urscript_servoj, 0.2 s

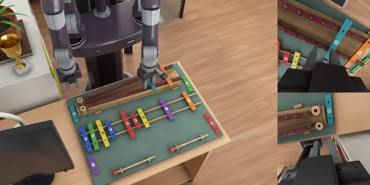R joints 20 0 30 137 0 13 -20, 255 -259 119, 1 0 -100, -1 -100 0, 26. L joints -22 14 35 108 0 23 -144, 355 71 89, 0 0 -100, -24 97 0, 36. Torso joints 646. Base. Camera 1063 -299 1189, -51 23 -83, 40 92 1
servoj([0.3463, 0.0046, 0.5212, 2.3883, 0.0030, 0.2205, -0.3415]) # right
rq_move(184) # right
servoj([-0.3809, 0.2477, 0.6164, 1.8870, -0.0051, 0.3940, -2.5158]) # left
rq_move(158) # left
set_torso([0.646])
set_base([0.000, 0.000, 0.0000])

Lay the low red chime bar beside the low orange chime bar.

servoj([0.3470, 0.0051, 0.5211, 2.3878, 0.0046, 0.2209, -0.3437]) # right
servoj([-0.4257, 0.3271, 0.5753, 1.7829, 0.0009, 0.4614, -2.0665]) # left
